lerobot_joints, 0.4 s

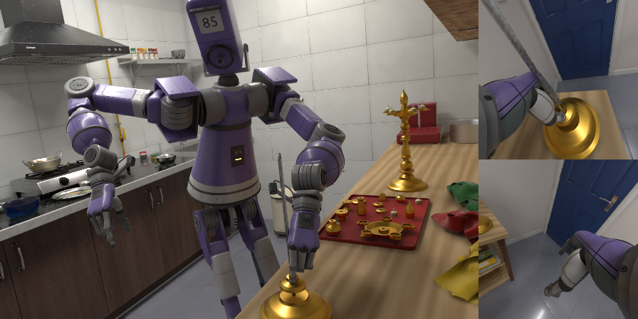R joints 78 134 -105 136 35 -18 80, 202 -456 172, 15 21 -97, 82 -57 0, 52, tips 15 1 124, 15 93 125, 7 43 75, -10 40 66. L joints 77 0 -75 58 55 -46 26, 546 -171 93, -12 -20 -97, -81 58 -2, 9, tips 13 -29 124, 15 -61 126, 7 -45 62, -10 -43 56. Torso joints 502. Base. Camera 1151 -591 505, -86 46 -19, 49 86 -12
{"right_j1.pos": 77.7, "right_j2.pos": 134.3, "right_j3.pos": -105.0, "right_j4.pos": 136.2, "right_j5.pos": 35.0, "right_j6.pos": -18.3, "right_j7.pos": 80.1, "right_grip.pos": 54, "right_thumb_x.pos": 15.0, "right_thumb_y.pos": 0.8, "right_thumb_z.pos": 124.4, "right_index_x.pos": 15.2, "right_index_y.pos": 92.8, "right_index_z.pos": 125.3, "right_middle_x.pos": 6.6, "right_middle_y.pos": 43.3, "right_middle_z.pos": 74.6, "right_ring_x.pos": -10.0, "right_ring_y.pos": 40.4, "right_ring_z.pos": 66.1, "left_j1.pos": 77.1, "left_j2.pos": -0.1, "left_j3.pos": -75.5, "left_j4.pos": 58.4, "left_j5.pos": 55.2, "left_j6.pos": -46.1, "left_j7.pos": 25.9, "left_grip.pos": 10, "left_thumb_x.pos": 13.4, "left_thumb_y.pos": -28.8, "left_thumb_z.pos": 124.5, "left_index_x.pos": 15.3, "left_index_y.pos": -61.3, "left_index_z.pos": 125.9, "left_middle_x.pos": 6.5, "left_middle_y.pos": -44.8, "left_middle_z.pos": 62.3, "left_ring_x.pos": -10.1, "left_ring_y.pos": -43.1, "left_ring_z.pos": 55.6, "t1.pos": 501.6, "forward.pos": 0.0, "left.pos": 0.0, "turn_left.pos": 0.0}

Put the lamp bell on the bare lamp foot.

{"right_j1.pos": 77.7, "right_j2.pos": 134.3, "right_j3.pos": -105.1, "right_j4.pos": 136.1, "right_j5.pos": 35.0, "right_j6.pos": -18.3, "right_j7.pos": 80.1, "right_grip.pos": 54, "right_thumb_x.pos": 14.9, "right_thumb_y.pos": 1.3, "right_thumb_z.pos": 125.2, "right_index_x.pos": 14.9, "right_index_y.pos": 92.9, "right_index_z.pos": 125.5, "right_middle_x.pos": 6.6, "right_middle_y.pos": 43.3, "right_middle_z.pos": 74.7, "right_ring_x.pos": -10.0, "right_ring_y.pos": 40.4, "right_ring_z.pos": 66.2, "left_j1.pos": 75.2, "left_j2.pos": -1.4, "left_j3.pos": -75.7, "left_j4.pos": 54.7, "left_j5.pos": 55.0, "left_j6.pos": -43.1, "left_j7.pos": 23.7, "left_grip.pos": 0, "left_thumb_x.pos": 14.4, "left_thumb_y.pos": -33.3, "left_thumb_z.pos": 123.5, "left_index_x.pos": 16.3, "left_index_y.pos": -56.8, "left_index_z.pos": 124.4, "left_middle_x.pos": 6.5, "left_middle_y.pos": -44.9, "left_middle_z.pos": 62.2, "left_ring_x.pos": -10.0, "left_ring_y.pos": -43.1, "left_ring_z.pos": 55.6, "t1.pos": 501.7, "forward.pos": -0.1, "left.pos": 0.1, "turn_left.pos": 0.0}
